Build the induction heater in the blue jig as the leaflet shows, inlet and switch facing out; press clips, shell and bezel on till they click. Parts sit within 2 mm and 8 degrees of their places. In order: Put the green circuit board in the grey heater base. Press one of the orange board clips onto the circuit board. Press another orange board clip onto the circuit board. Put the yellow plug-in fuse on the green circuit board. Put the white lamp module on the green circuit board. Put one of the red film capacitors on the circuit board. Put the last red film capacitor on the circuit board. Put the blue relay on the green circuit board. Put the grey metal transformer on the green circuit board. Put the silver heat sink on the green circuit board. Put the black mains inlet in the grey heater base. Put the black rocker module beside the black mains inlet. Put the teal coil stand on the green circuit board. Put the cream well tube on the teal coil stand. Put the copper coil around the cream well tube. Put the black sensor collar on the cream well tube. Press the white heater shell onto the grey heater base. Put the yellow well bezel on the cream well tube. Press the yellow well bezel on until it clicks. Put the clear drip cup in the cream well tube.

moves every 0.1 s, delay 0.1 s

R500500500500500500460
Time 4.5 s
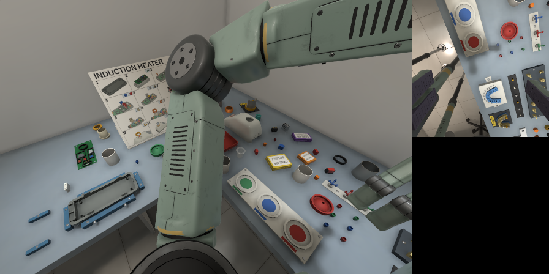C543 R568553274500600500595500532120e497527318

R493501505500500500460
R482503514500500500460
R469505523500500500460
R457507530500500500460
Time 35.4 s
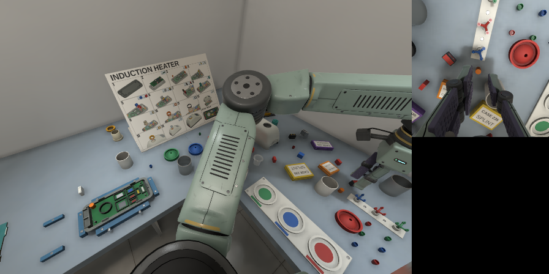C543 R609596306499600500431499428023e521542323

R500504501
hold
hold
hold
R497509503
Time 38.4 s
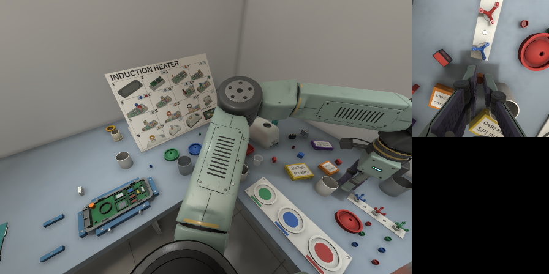C543 R606603309500600500431500428009e518546326

R459463501500502500500e461484501
R447476501e450491503
R439486501499502501500e442495502
R437494500499502501500e440500500
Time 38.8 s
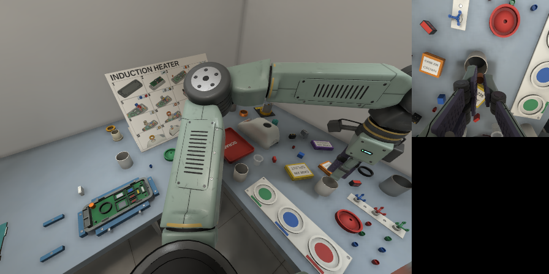C543 R584589309501600500429501430009e495539326

R437498500500503501500e439505498
R437500500499503501500e439508494
R435501500499503501500e438512490
R437501500e440515486
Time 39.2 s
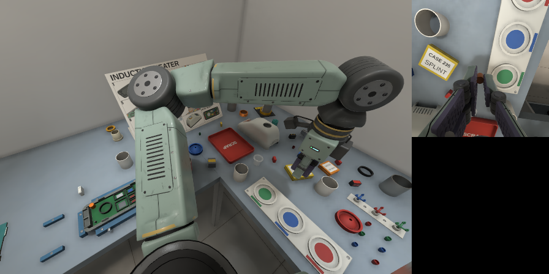C543 R560588309501600500427501432009e475541324

R436501499500503501500e440519482
R435501499500503502500
R437501499499503502500e440511465
R436501498499503501500e439508454
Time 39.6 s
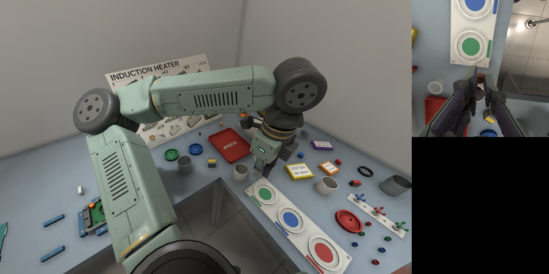C543 R529588309501600501423501436009e441549312

R437501497499503501500e442504444
R437501497499503501500e447500434
R437500496500503501500e452498425
R437500496500503501500e460497419
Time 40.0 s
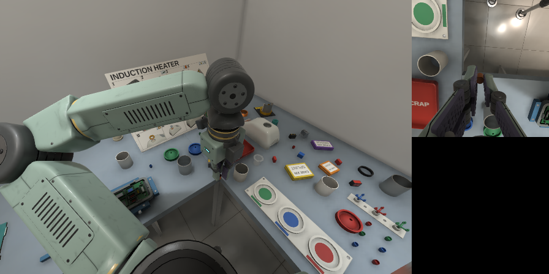C543 R506588308501600500421501439009e423550292

R437501496e470497416
R437502495499502500500e481497416
R437504494499502500500e489499419
R438508494500502501500e497500426
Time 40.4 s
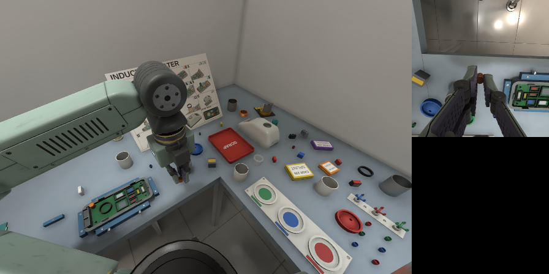C543 R479589306501600500419501441009e409550257

R446514494500502501500e501505443
R455519495500502501500e502507454
R471522497e504502469
R485522498e503501482
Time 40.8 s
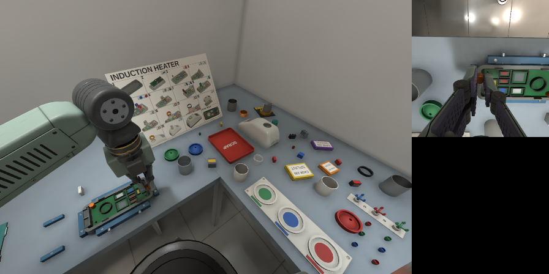C543 R457596304501600500418501443009e409552231

R494515500
R498509500
R500504500
hold
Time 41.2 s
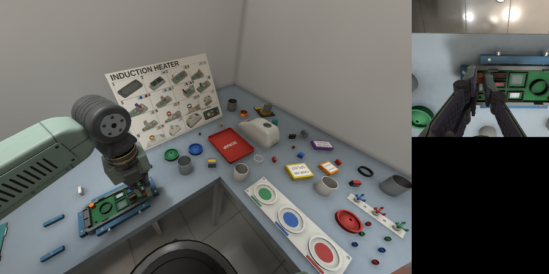C543 R455601303500600500417500444009e409553227

hold
R499501501
R498501502
R498502502
R499503501
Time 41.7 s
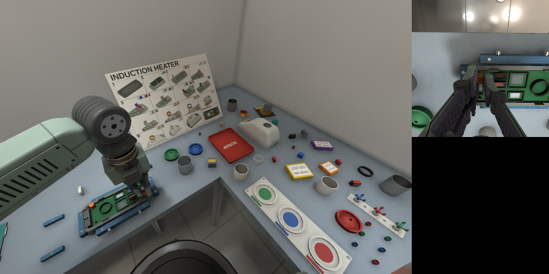C543 R454602304500600500417500444009e409554227

R500504500
R500505500
R500505500
R500505500
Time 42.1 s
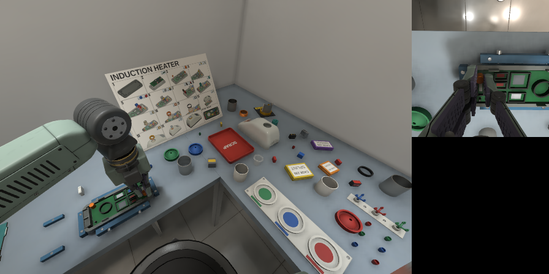C543 R454603304500600500417500444009e409554227

R500505500
R500504500
R500506500
R500508500
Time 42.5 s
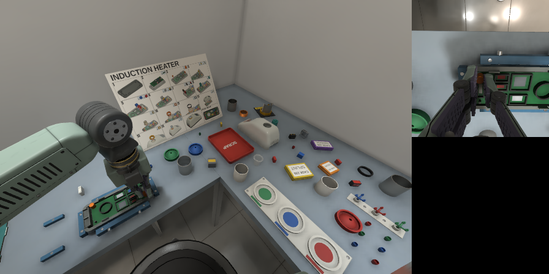C543 R454605304500600500417500443009e408555227

R500509500
R500511500
R500513500
R500515500
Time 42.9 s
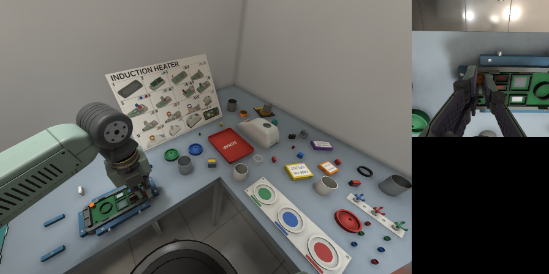C543 R454605304500600500418500443009e408555227

hold
hold
R500509501
R500503501
R500500500
